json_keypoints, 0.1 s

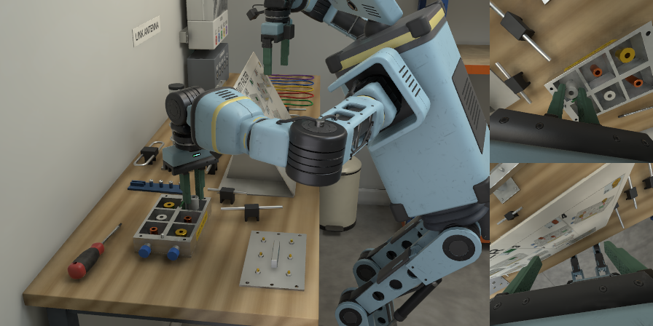R 379 52 1134, 0 0 -100, 0 -100 0, 110. L 387 504 942, 1 -1 -100, 48 88 -1, 22. Base. Camera -149 1353 1468, 40 -82 -41, -90 -43 -1
{"right": {"points": [379.0, 51.8, 1253.9, 379.1, 116.8, 1133.9, 379.1, -13.2, 1133.9]}, "left": {"points": [386.4, 506.1, 1062.3, 397.0, 522.6, 942.1, 377.1, 486.1, 942.5]}, "base": [0.0, 0.0, 0.000]}

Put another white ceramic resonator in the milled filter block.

{"right": {"points": [378.9, 51.8, 1254.0, 379.0, 116.8, 1133.9, 379.0, -13.2, 1134.0]}, "left": {"points": [386.7, 505.7, 1056.7, 392.3, 512.9, 936.7, 382.6, 495.0, 936.9]}}
